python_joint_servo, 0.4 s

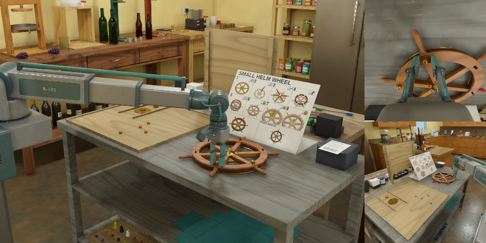R joints 49 85 156 156 0 -85 -50, 551 -583 44, 0 0 -100, -2 100 0, 27. Torso joints 606. Camera -557 -1486 703, 67 66 -33, 70 -72 0
arm.servo_j([0.861, 1.488, 0.156, 0.156, 0.001, -1.486, -0.876])
arm.gripper.move(0.027)
torso.move(0.606)

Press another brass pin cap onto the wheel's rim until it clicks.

arm.servo_j([0.853, 1.508, 0.153, 0.153, 0.001, -1.506, -0.869])
